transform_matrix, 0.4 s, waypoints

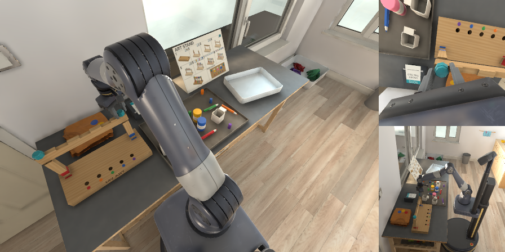R 581 128 232, 0 0 -100, -55 84 0, 40. Base. Camera 5 116 784, 51 -31 -80, -52 -86 0
matrix: -0.838 -0.546 -0.002 0.581 -0.546 0.838 -0.003 0.128 0.003 -0.001 -1.000 0.232; gripper: 0.040
base: 0.000 0.000 0.000

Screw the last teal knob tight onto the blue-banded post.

matrix: -0.236 -0.972 0.000 0.582 -0.972 0.236 -0.005 0.128 0.005 -0.001 -1.000 0.233
